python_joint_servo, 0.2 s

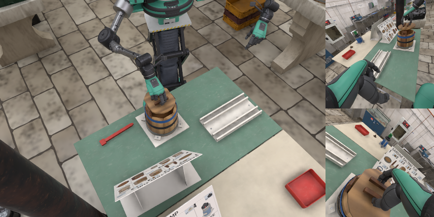R joints 59 41 -49 86 55 -70 15, 604 -202 260, 0 0 -100, 95 30 0, 45, tips 15 16 124, 24 76 125, 6 76 125, -10 43 56, -22 42 51. L joints 64 102 -68 109 127 -55 -21, 376 373 298, -16 -34 -93, -91 42 0, 46, tips 15 -5 124, 15 -88 126, 6 -44 74, -10 -41 65, -21 -39 60. Torso joints 407. Base. Camera 1325 -324 1287, -53 10 -84, 23 97 -3
right.servo_j([1.035, 0.715, -0.853, 1.493, 0.955, -1.222, 0.267])
right.gripper.move(0.045)
right.move_thumb(0.015, 0.016, 0.124)
right.move_index(0.024, 0.076, 0.125)
right.move_middle(0.006, 0.076, 0.125)
right.move_ring(-0.010, 0.043, 0.056)
right.move_little(-0.022, 0.042, 0.051)
left.servo_j([1.118, 1.774, -1.195, 1.905, 2.211, -0.967, -0.367])
left.gripper.move(0.046)
left.move_thumb(0.015, -0.005, 0.124)
left.move_index(0.015, -0.088, 0.126)
left.move_middle(0.006, -0.044, 0.074)
left.move_ring(-0.010, -0.041, 0.065)
left.move_little(-0.021, -0.039, 0.060)
torso.move(0.407)
base.move(0.000, 0.000, 0.000)

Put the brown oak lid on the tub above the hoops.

right.servo_j([1.033, 0.708, -0.851, 1.476, 0.977, -1.212, 0.232])
right.gripper.move(0.030)
right.move_thumb(0.016, 0.038, 0.120)
right.move_index(0.023, 0.064, 0.123)
right.move_middle(0.006, 0.065, 0.122)
right.move_ring(-0.010, 0.042, 0.056)
left.servo_j([1.118, 1.775, -1.196, 1.905, 2.211, -0.967, -0.368])
left.move_thumb(0.015, -0.006, 0.125)
